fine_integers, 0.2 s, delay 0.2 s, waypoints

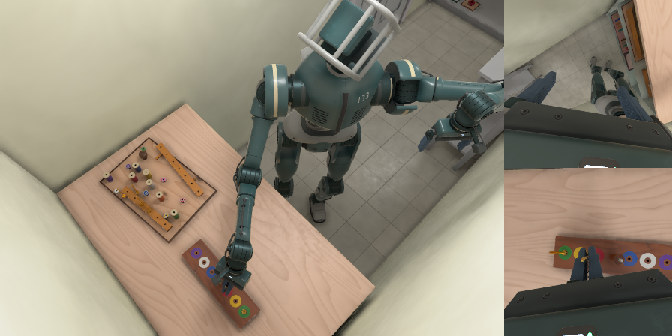R 637 -397 134, 41 -27 -87, -56 -83 0, 4. L 289 279 455, 0 0 -100, 0 -100 0, 110. Base. Camera 828 -302 1421, -45 0 -89, 3 100 -1
63718,-39721,13441,27773,-8415,7322,422,28883,27936,45465,-31396,-25,-9,11000,0,0,0

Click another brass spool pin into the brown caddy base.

66198,-37198,7841,28024,-7685,7502,0,28818,27940,45377,-31419,-22,15,11000,-33,-18,-3
